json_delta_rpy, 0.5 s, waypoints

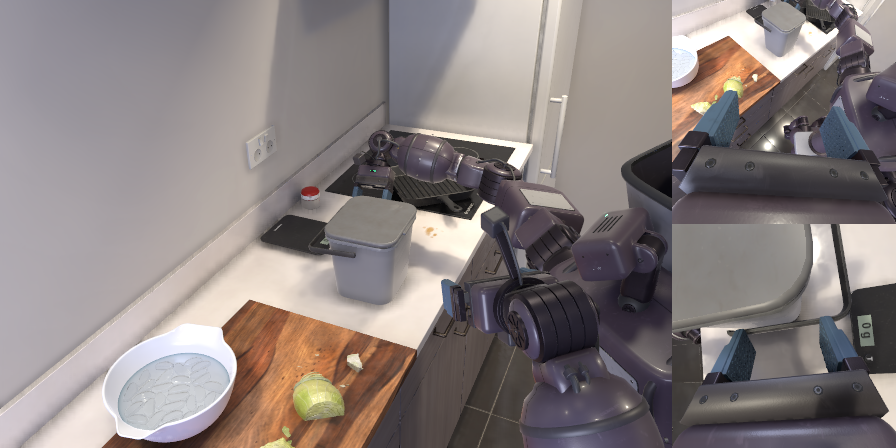R 324 -776 162, 43 55 -72, 74 -67 -7, 74. L 475 75 500, -13 -89 -43, -99 14 1, 94. Camera 833 623 981, -24 -83 -51, -95 31 -5

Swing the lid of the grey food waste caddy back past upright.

{"right": {"position": {"x": 56.3, "y": 25.8, "z": -1.1}, "rotation": {"roll": 0.1, "pitch": -0.1, "yaw": 15.0}}, "left": {"position": {"x": 0.5, "y": 0.0, "z": -0.2}}}
